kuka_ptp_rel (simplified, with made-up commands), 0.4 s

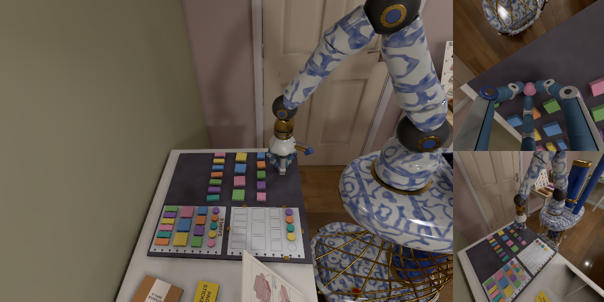R joints 7 22 -7 127 4 31 -46, 408 -78 36, 0 0 -100, 87 50 0, 20, tips 0 -17 146, 18 11 146, -15 8 146. Torso joints 519. Base. Camera 473 565 715, 14 -72 -68, -99 -9 -11

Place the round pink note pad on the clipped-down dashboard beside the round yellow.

PTP_REL {A1 -8.07, A2 -2.71, A3 0.73, A4 1.56, A5 -1.14, A6 1.11, A7 9.65}
GRIP(16.3)
